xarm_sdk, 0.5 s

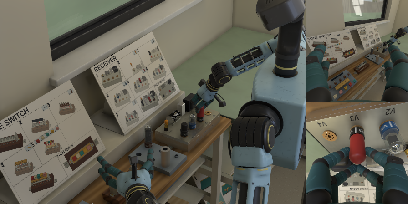R 463 -424 118, 47 -15 -87, 32 95 1, 22, tips 19 -18 130, 19 20 131, -19 4 126, -19 -6 126. L 360 376 420, 63 -78 -7, -78 -63 -2, 112, tips 19 66 131, 19 -66 131, -19 -66 131, -19 66 131. Base. Camera -176 1293 1241, 38 -77 -52, -90 -43 -2
right.set_servo_cartesian([462.9, -424.4, 118.4, 179.2, 29.7, 161.2])
right.set_gripper_position(164)
right.move_thumb(18.6, -17.7, 130.2)
right.move_index(18.6, 20.0, 130.9)
right.move_middle(-18.6, 4.4, 125.5)
right.move_ring(-18.6, -5.7, 126.0)
left.set_servo_cartesian([359.7, 376.4, 420.4, -160.3, -85.8, -70.8])
left.set_gripper_position(850)
left.move_thumb(18.6, 66.1, 131.0)
left.move_index(18.6, -66.1, 131.0)
left.move_middle(-18.6, -66.1, 131.0)
left.move_ring(-18.6, 66.2, 131.0)
base.move(0.0, 0.0, 0.0)

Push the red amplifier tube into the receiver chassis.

right.set_servo_cartesian([463.4, -424.7, 116.0, 179.2, 29.5, 161.3])
right.set_gripper_position(53)
right.move_thumb(18.4, 9.2, 117.2)
right.move_index(18.6, -18.1, 108.8)
right.move_middle(-18.6, -16.7, 111.2)
right.move_ring(-18.6, 16.1, 111.6)
left.set_servo_cartesian([359.9, 376.1, 420.5, -160.5, -85.7, -70.5])
